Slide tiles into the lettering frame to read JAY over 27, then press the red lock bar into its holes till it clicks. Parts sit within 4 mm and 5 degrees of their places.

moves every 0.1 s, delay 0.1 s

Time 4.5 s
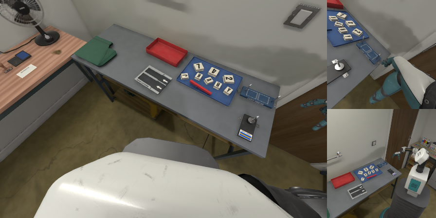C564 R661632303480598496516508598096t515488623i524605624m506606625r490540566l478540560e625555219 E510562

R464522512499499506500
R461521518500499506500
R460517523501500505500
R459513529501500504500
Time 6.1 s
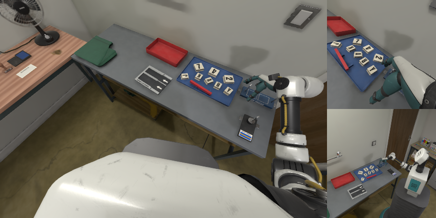C564 R609633346467594507523501597096t515488623i524605624m506606625r490540566l478540560e596609245 E510562

R492493506
R496496502
hold
hold
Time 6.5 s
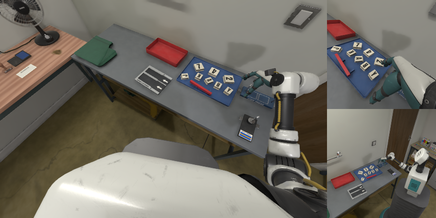C564 R607632348467594508524500597096t515488623i524605624m506606625r490540566l478540560e594610247 E510562

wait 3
R498497499
hold
hold
R499498499
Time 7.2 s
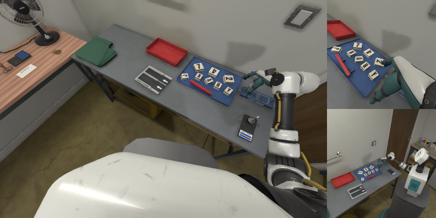C564 R607632348467594508524500597096t515488623i524605624m506606625r490540566l478540560e594610247 E510562

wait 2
B501502503
B505508514
B512519530
B518529546
